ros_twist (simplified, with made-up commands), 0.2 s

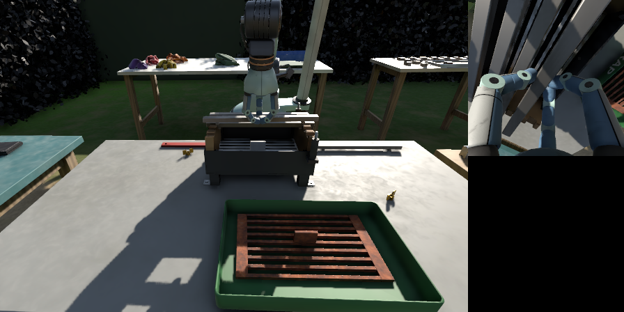R 360 -96 198, -17 4 -98, 97 -14 -17, 12, tips 0 -21 145, 6 9 141, -6 9 141. Base. Camera 996 -228 451, -86 8 -50, 10 99 -2

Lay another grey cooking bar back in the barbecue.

twist: {linear: {x: 0.000, y: -0.005, z: -0.016}, angular: {x: 0.00, y: 0.00, z: 0.00}}
gripper: {position: 0.000}
thumb: {thumb_x: 0.000, thumb_y: 0.000, thumb_z: 0.000}
index: {index_x: 0.000, index_y: 0.000, index_z: 0.000}
middle: {middle_x: 0.000, middle_y: 0.000, middle_z: 0.000}
cmd_vel: {linear: {x: 0.000, y: 0.000}, angular: {z: 0.00}}
